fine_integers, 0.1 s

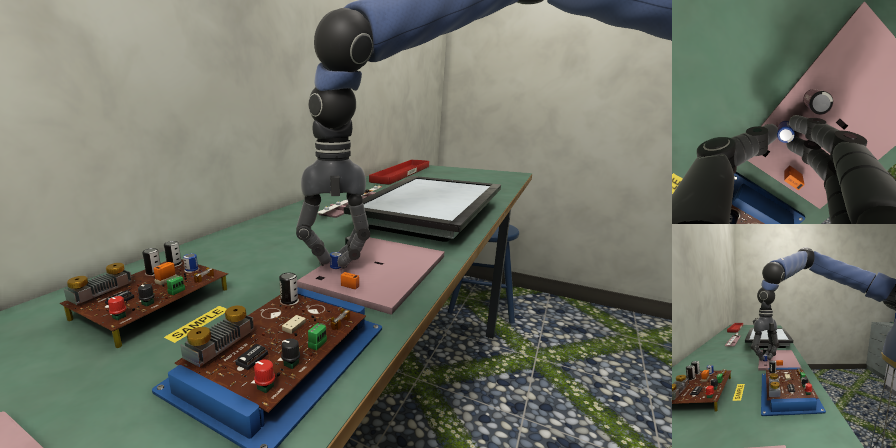R 742 -10 37, 1 -1 -100, -68 -74 0, 11, tips 0 -19 177, 15 16 178, -15 15 178. Camera 279 472 311, 65 -69 -31, -73 -69 -1
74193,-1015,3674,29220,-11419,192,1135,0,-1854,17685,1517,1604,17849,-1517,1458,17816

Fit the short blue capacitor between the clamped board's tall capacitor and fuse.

74190,-1011,3669,29221,-11419,193,0,0,246,16785,1517,4,17249,-1517,58,17216
